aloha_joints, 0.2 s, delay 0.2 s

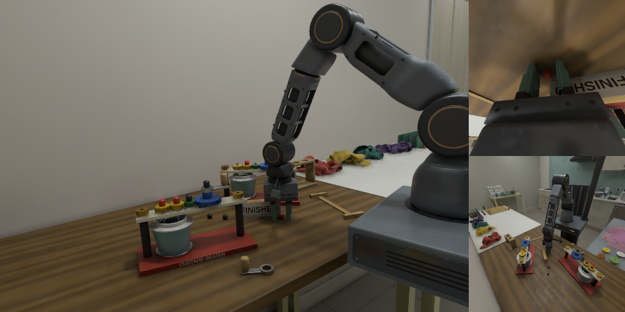R joints -4 41 115 -1 24 -127, 461 26 18, 0 0 -100, 75 66 0, 31. Torso joints 576. Base. Camera -54 691 365, 71 -68 -19, -70 -71 -6
[-0.066, 0.723, 2.007, -0.012, 0.411, -2.213, 0.33, 0.576, 0.000, 0.000, 0.000]

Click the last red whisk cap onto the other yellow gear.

[-0.065, 0.733, 2.003, -0.013, 0.404, -2.222, 0.07, 0.576, 0.000, 0.000, 0.000]
